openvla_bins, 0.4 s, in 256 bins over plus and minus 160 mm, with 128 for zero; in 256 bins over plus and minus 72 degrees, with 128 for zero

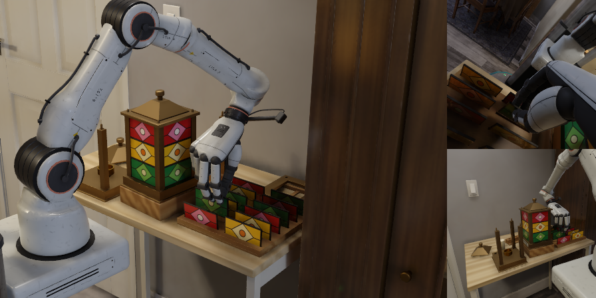R -11 117 1729, -5 94 33, -62 23 -75, 0, tips 22 57 176, 33 78 177, 9 78 177, -14 57 86, -30 57 77. Base. Camera 850, 1 -93 -38

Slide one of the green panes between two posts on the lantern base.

119 78 113 129 112 121 0 128 128 128 128 128 128 128 128 128 127 129 126 128 129 125 128 128 128
